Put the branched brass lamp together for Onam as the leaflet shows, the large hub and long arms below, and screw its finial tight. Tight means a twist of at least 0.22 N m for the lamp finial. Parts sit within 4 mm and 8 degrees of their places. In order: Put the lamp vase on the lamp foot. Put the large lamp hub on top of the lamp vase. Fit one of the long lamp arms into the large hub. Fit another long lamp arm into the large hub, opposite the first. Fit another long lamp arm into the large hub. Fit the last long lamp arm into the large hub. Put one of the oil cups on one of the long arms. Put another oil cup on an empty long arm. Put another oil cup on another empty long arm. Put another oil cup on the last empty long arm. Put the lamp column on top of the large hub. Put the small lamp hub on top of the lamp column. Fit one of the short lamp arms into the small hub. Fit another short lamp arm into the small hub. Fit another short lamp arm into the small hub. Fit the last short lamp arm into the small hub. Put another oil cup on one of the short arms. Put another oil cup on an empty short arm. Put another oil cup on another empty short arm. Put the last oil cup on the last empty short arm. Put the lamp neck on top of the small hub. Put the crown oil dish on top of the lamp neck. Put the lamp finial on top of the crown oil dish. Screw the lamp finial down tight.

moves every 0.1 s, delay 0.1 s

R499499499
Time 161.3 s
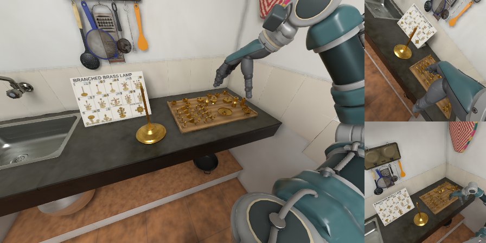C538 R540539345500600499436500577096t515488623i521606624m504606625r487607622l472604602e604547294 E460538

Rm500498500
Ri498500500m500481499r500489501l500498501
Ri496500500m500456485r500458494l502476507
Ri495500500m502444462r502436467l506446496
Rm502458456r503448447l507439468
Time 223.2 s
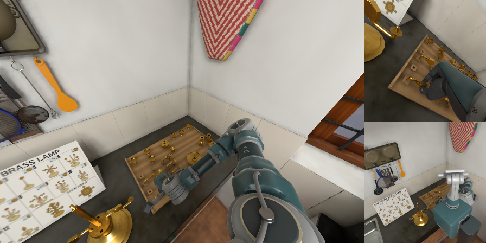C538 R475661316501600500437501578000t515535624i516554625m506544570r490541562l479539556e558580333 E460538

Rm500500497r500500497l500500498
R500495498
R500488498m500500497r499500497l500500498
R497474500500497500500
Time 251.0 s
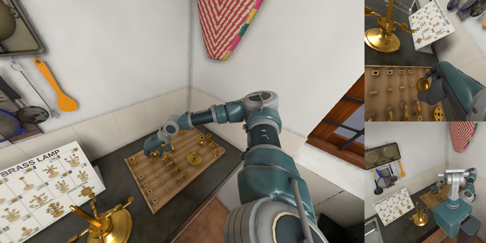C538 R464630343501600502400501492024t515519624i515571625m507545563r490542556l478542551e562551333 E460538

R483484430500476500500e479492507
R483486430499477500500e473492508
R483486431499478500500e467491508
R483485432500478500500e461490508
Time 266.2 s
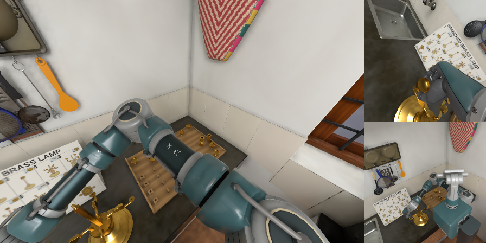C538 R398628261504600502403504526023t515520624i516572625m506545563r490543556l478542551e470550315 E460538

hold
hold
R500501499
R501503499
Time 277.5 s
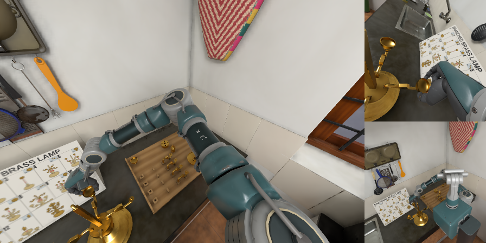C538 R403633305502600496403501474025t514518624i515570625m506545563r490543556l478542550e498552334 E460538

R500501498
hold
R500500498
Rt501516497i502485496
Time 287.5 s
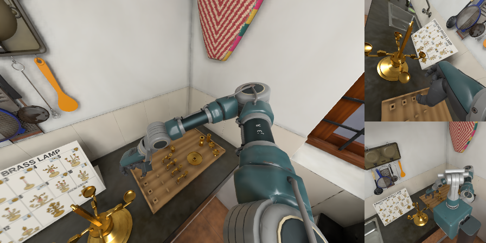C538 R454617322495600492401496510036t515512624i515582625m506544573r490539563l479539559e559547335 E460538

R524508565493532500500m500500501r500500502l500500501e531509488
R526509564493533501500r500501502e528509488
R531510561494534502500e525510488
R536510559494535503500e525512487
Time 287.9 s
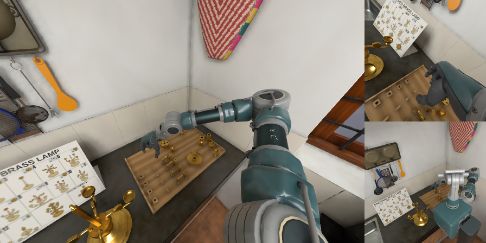C538 R463619345489598485412497548036t515512624i515582625m506544574r490540565l479539560e567549331 E460538

R541511556494535504500e527512485
R546511553495535505500e525511484
R550511548496535506500
R554510543497535506500
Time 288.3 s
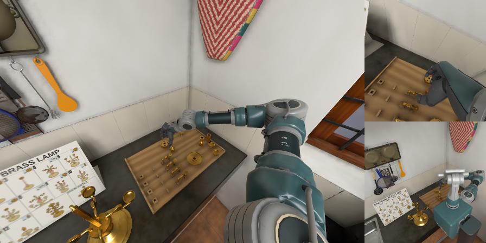C538 R482625370473595486451499587036t515512624i515582625m506544574r490540566l479539560e580556323 E460538

R558510537497535506500
R560509534498534507500
R561510530499533507500
R561512528500532507500
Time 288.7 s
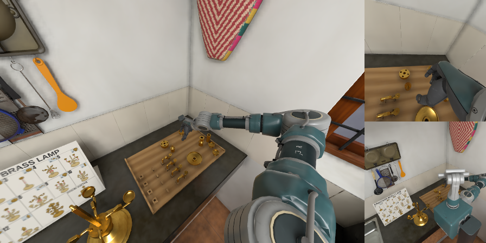C538 R503629384462592497491500600036t515512624i515582625m506544574r490540566l479539560e588559316 E460538

R558515525500529506500
R553518523501527505500
R544522519501523505500
R536525515501519504500
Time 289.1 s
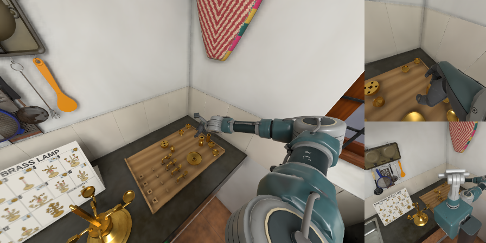C538 R526635395457589514531500595036t515512624i515582625m506544574r490540566l479539560e593560310 E460538

R524526509501515503500
R514524504501512502500
R505519500501507501500
R502513499
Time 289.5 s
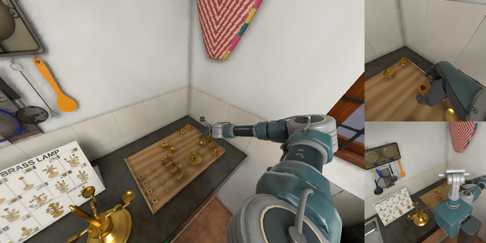C538 R536647399457587524549501587036t515512624i515582625m506544574r490540566l479539560e591560313 E460538

R500507498
R500503498
hold
hold
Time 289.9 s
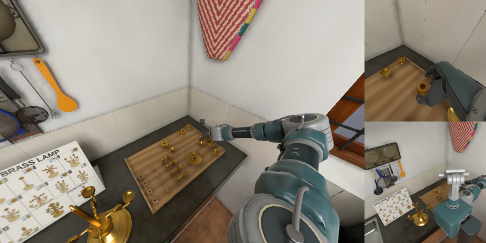C538 R536649399457587524550500587036t515512624i515582625m506544574r490540566l479539560e590561314 E460538

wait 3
R499499499
hold
R500499499
hold
hold
R500506499t500505500i501495500
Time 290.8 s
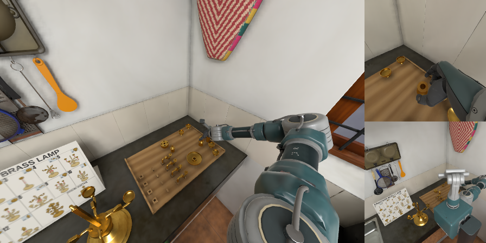C538 R536649400457587524550500587036t515512624i515582625m506544574r490540566l479539560e590561315 E460538

R499514499
R499519499t500505500i500495500
R499517499t500504500i500495500
R500510498t500504500i500495500
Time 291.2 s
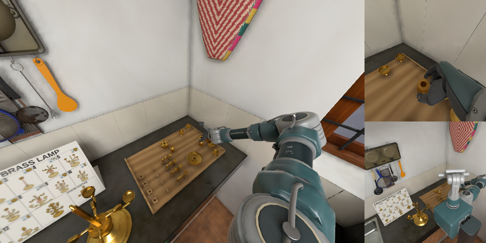C538 R536655400457587524549500587028t515517624i515576625m506544574r490540566l479539560e586562318 E460538

Ri500495500
Rt500504500i500495500
Rt500504500i500496500
R500499499i500496500
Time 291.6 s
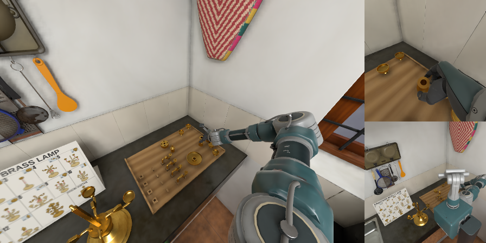C538 R536656400457587524550500587021t515521624i515570625m506544574r490540566l479539560e586562318 E460538

Rt500504500i500496500
Rt500504500i500496500
Ri500495500
Rt500501500i499500500
Rt500506499i501494498m500500499r500500499l500500499
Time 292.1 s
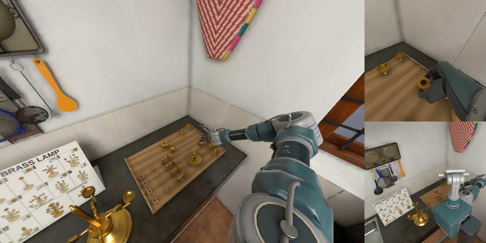C538 R536656400457587524550500587015t516525624i515566625m507544574r490540566l479539560e586562318 E460538

Rt501513497i502487496m500500497r500500497l500500497
Rt501518495i503482494l501500497
Rm500500497r500500497
Rt501518495i502482494m500500497r500500497l501501498
Rm500500497l501500498
R499495498m500500497r500500497l500500498
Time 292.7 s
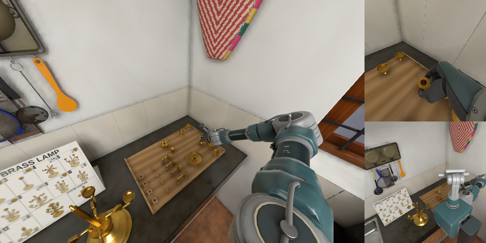C538 R536656400457587524550500587013t515527624i515565625m507544570r490540562l479540556e586562318 E460538

R498488497m500500497r500500497l500500498
R491480489501497500500
R479474476501491501500m500500497r500501497l500501498
R467471464500485501500
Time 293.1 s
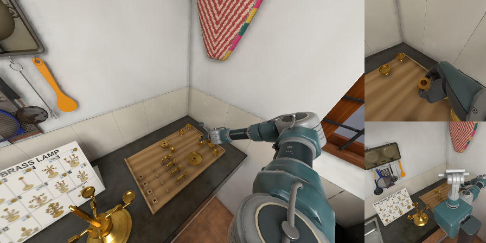C538 R533652397456587523547500588013t514527624i515565625m507544566r491540559l479540554e590561314 E460538

R460469457500482500500m500500497r499501498l500501498
R457469455500479500500
R456469455500478500500
R457470455500477500500t503518495m500501499r500502499l500501499
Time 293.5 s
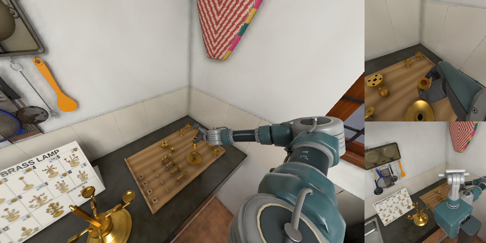C538 R517640381452587511523500597013t514527624i515565625m507544563r490541556l478541551e595560308 E460538

R457470454500476500500
R457470454500475500500
R456470454499474500500
R455470454499474500500
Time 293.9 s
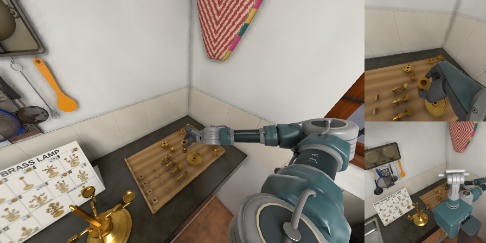C538 R499628362451587495490500599013t515527624i515565625m507545562r490543556l478542551e596559307 E460538

R455470454499474501500
R455470454500473501500
R456470455500473500500
R455470454500473500500
